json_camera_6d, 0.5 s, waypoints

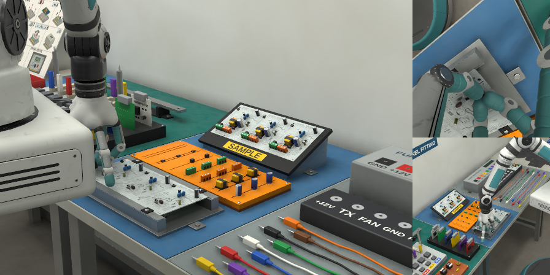R -225 56 1229, 0 94 33, 73 -22 64, 5, tips 0 -10 133, 105 -34 136, 7 8 133, -7 8 133, -105 -35 135. Base. Camera 488, 1 -94 -33
{"arm": {"position": [-0.225, 0.056, 1.229], "rotation": [-0.678, -0.246, 0.692, 0.735, -0.224, 0.640], "gripper": 0.005, "thumb": [0.000, -0.010, 0.133], "index": [0.105, -0.034, 0.136], "middle": [0.007, 0.008, 0.133], "ring": [-0.007, 0.008, 0.133], "little": [-0.105, -0.035, 0.135]}, "base": [0.000, 0.000, 0.000]}

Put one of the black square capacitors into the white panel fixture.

{"arm": {"position": [-0.225, 0.060, 1.230], "rotation": [-0.679, -0.249, 0.691, 0.734, -0.229, 0.639], "gripper": 0.001, "thumb": [0.000, -0.009, 0.131], "index": [0.108, -0.035, 0.134], "middle": [0.005, 0.007, 0.132], "ring": [-0.005, 0.007, 0.131], "little": [-0.106, -0.035, 0.135]}, "base": [0.000, 0.000, 0.000]}
